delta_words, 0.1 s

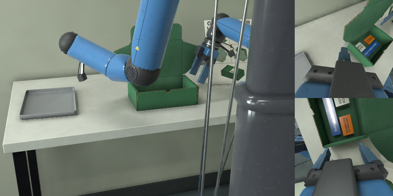R 197 442 1369, -37 93 -5, -18 -3 98, 94. L -155 388 1324, 44 56 70, 84 2 -54, 0. Base. Camera 537, 0 36 93, 100 0 0

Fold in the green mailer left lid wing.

R left 9 down 15 away 1 tipnear 1 ccw 4 L left 8 up 1 away 35 tipaway 2 ccw 2 tipright 3 B500500500
